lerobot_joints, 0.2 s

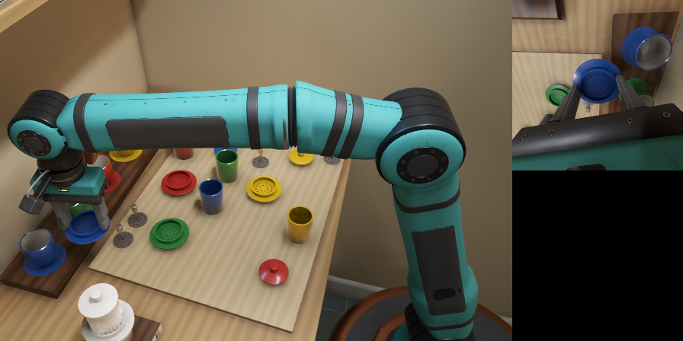R joints -31 14 80 0 86 91, 695 381 122, -1 0 -100, 87 50 -1, 59. Camera 125 653 768, 41 -60 -69, -83 -56 0
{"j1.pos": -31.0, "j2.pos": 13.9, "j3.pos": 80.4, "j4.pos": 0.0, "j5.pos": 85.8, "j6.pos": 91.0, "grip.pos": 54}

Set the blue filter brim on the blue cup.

{"j1.pos": -31.9, "j2.pos": 20.5, "j3.pos": 70.3, "j4.pos": 0.1, "j5.pos": 89.1, "j6.pos": 91.9, "grip.pos": 48}
